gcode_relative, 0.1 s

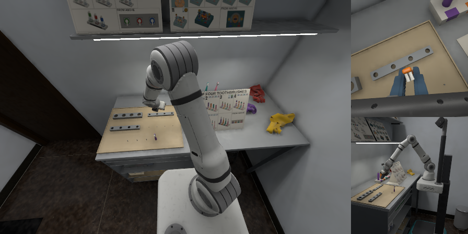R 596 214 141, 48 -18 -86, -34 -94 0, 13. Base. Camera 0 145 759, 63 -4 -77, -7 -100 0

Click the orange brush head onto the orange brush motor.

G91 G1 X15.8 Y-15.4 Z7.3 A0.0 B0.0 C0.0 S0.0
